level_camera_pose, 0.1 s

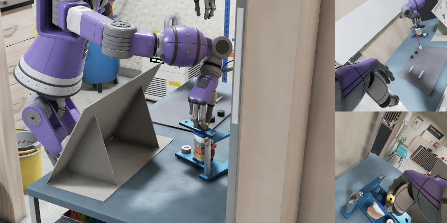R 105 661 1428, 1 100 0, -53 1 -85, 18, tips 15 30 124, 23 63 125, 6 64 125, -10 43 56. L 139 506 2127, 0 100 0, -59 0 81, 39, tips 15 -20 124, 24 -73 125, 7 -74 126, -10 -41 66. Base. Camera 798, 0 40 92, 100 0 0
R526665607501600500447501415018t500500500i500500500m500500500r500500500 L535627782500600500441500581039t500500500i500500500m500500500r500500500 B500500500

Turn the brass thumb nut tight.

R526666607500600499423500437003t502518494i499493498m500490496 Li500499500m499499500
